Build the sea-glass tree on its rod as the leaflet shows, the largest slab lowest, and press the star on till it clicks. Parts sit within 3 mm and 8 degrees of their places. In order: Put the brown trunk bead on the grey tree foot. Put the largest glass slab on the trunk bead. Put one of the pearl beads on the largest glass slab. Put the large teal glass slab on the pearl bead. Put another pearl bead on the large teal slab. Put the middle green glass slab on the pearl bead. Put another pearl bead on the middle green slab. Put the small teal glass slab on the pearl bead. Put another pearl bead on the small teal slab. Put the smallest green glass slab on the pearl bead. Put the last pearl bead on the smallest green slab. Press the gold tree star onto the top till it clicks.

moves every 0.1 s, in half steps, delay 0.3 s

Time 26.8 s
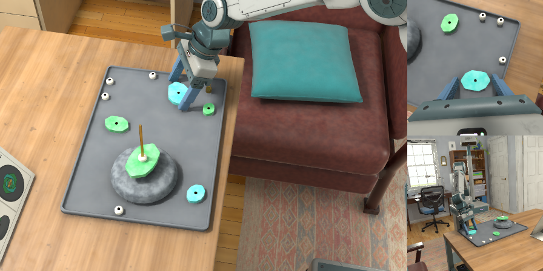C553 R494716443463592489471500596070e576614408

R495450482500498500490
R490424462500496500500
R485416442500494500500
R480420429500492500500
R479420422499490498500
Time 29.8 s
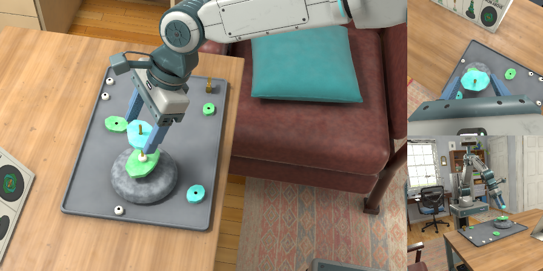C553 R480690388466592482453500588070e578599380

R502528499
hold
hold
hold
R500502500500500500510
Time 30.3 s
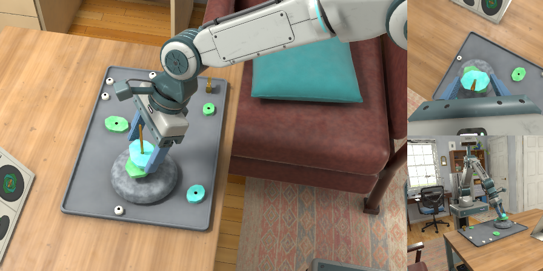C553 R480698388465592482453500588070e575602381

hold
hold
hold
R510488506
R528464514
R531452535500504500500
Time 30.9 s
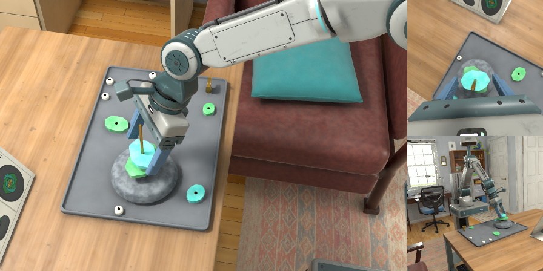C553 R480698388465592482453500588080e575602381

R516462560499510503500
R486488577498518505500e504504532
R463512585498522508500e482524538
R451528588498524508500e468540537
R446532588499524510500
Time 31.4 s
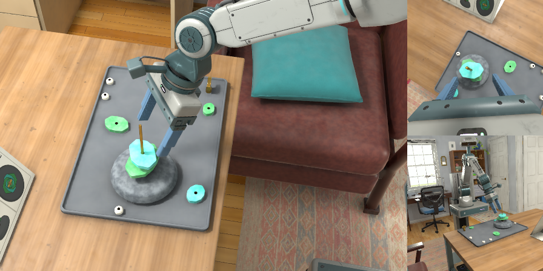C553 R484689397463591483458500591080e580598385

R446530588499524510500
R447530590499524510500
R447532590499524510460
R445530586499524510460
R446528588499524510463
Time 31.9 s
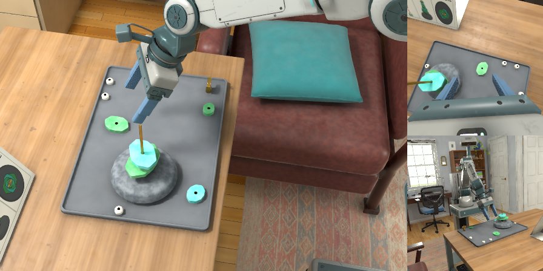C553 R470696423452588492481499598080e571611394

R446530588499524510500
R452528578500522509500
R461522561500518509500
R474514540501512506500
hold
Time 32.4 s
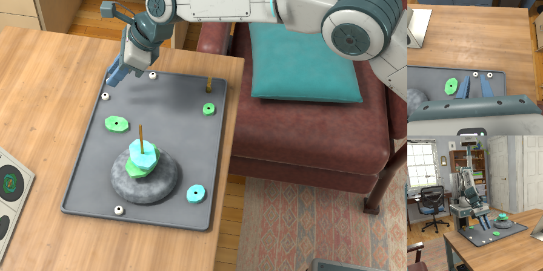C553 R456704446445584501502500600023e561631403

hold
hold
R500502500
R504516500
R516536500
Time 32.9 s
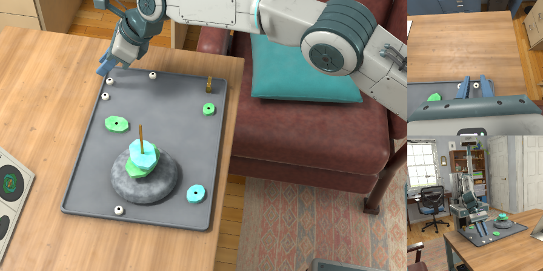C553 R452705451443582505508500600023e559637405

R519548501
R512546500
R504532500
R502516499
hold
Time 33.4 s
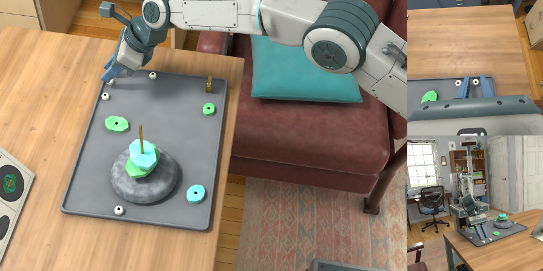C553 R455712451443582505508500600023e560637406

hold
hold
R500502500498500501477
hold
R502502499500500500500
hold
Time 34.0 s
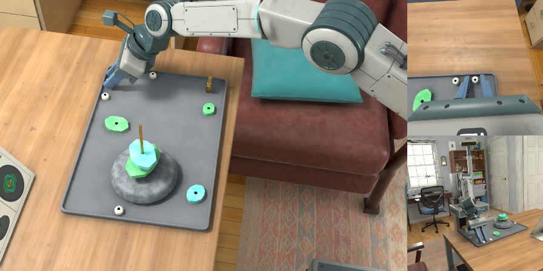C553 R455715451443582504508500600014e560638406

R503486494
R507460484500496500500
R516442463500492500500
R529442438500488500500
R536448422499484498500
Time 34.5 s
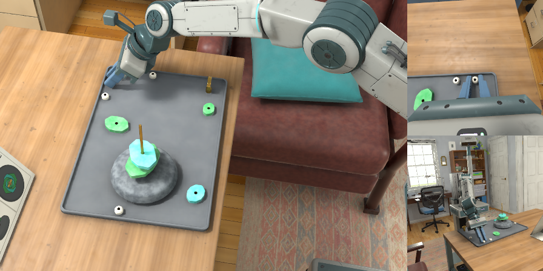C553 R456713450443582504507500600015e561634405

R539450418499482498500
R539452418499482498500
R539450418500482500500
R539450418500482500500
R539450418499482498500
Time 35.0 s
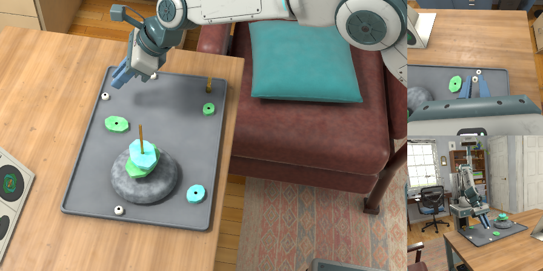C553 R464698432443582497494500600015e571613398

R539452418499482498500e548446475
R538450416499482498500
R539450418499482498500
R539452418499482498500
R534458426500484500500
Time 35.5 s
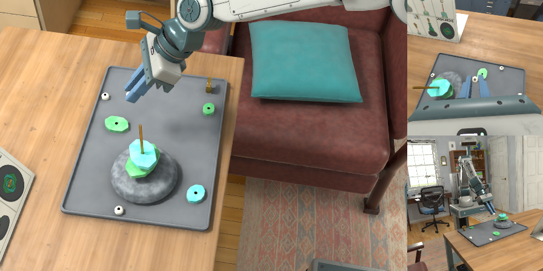C553 R475684410444582488478500598015e583598390

R527466443500488500500
R517478465497492499500
R507492484
R501500497500498500500
hold
